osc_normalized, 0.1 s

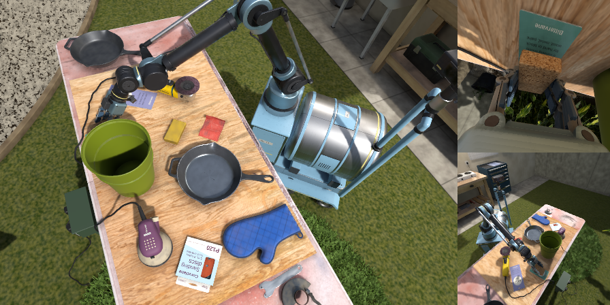R 919 625 82, 36 46 -81, -79 61 0, 61. Camera 264 1097 1082, 10 -48 -87, -93 -35 8

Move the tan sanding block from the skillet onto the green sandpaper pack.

[0.000, 0.000, 0.000, 0.000, 0.000, 0.000, 0.16]
